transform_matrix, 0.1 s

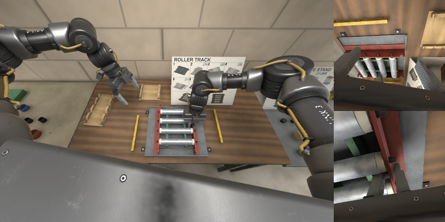R 433 -74 48, -20 -3 -98, 17 -98 0, 20. L 480 265 203, -5 -34 -94, 99 -14 0, 110. Base. Head 10 57. Camera 118 13 663, 53 10 -84, 18 -98 0
right matrix: 0.965 0.174 -0.198 0.433 0.171 -0.985 -0.033 -0.074 -0.201 -0.002 -0.980 0.048; gripper: 0.020
left matrix: 0.133 0.990 -0.047 0.480 0.930 -0.141 -0.339 0.265 -0.342 0.001 -0.940 0.203; gripper: 0.110
base: 0.000 0.000 0.000
head: 0.181 0.999

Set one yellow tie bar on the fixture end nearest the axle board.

right matrix: 0.964 0.174 -0.200 0.434 0.171 -0.985 -0.030 -0.075 -0.202 -0.005 -0.979 0.050
left matrix: 0.133 0.990 -0.047 0.480 0.930 -0.141 -0.338 0.265 -0.342 0.001 -0.940 0.203
